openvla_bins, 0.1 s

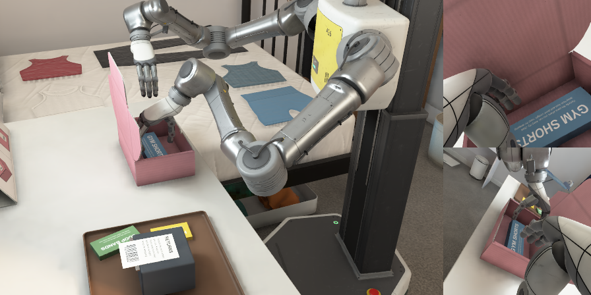R -226 -191 1616, 1 90 43, 21 42 -88, 104, tips 7 -23 126, 25 126 126, 7 126 128, -11 126 123. L -190 -20 1449, -8 80 60, 92 -17 34, 70, tips 12 -8 134, 25 -93 136, 7 -94 135, -11 -95 131. Base. Camera 1578, 1 -86 -51

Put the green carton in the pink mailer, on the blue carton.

128 128 128 128 128 128 255 128 128 128 128 128 128 128 128 128 128 128 128 131 122 120 128 130 128 172 128 128 128 128 128 128 128 128 128 128 128 128 128 128 128
